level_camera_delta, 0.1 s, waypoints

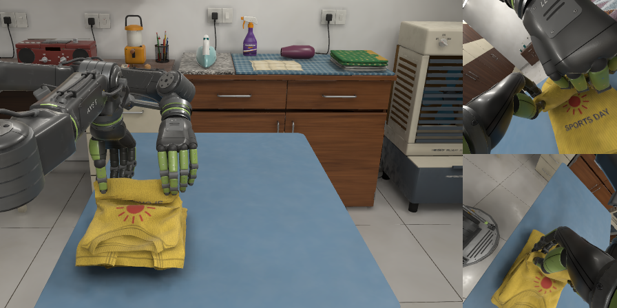R -239 401 822, -1 96 -29, -3 29 96, 4, tips 15 36 124, 27 54 125, 4 56 125, -13 51 122, -27 52 110. L -116 404 827, 3 95 -30, -8 30 95, 3, tips 16 -42 122, 18 -60 126, 4 -60 126, -12 -53 122, -28 -55 109. Base. Camera 517, 1 37 93, 100 -2 0

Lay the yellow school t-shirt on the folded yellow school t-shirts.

R499511521495500499496t504533484i493484493m500492496r501496498l499501500 L499512521495500500497t503477489i501520492m500510495r500500500l500499500 B500500500
